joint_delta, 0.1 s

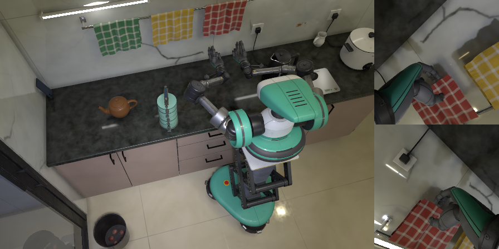R joints 93 23 -109 90 -13 -70 -68, 674 -53 1143, 76 0 65, 65 0 -76, 37, tips 15 21 124, 24 73 125, 6 73 125, -10 40 66, -21 39 59. L joints 105 33 -124 97 -13 -66 -56, 674 138 1144, 75 0 66, -66 0 75, 39, tips 15 -20 124, 24 -74 125, 6 -74 125, -10 -40 66, -22 -39 60. Torso joints 297. Base. Camera -649 633 2518, 50 -12 -85, -25 -97 -1

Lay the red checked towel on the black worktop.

R486470500420472537524499t500500500i500500500m500500500r500500500l500500499 L475470507424474525525501t500500500r500500499l500500500 B500500500
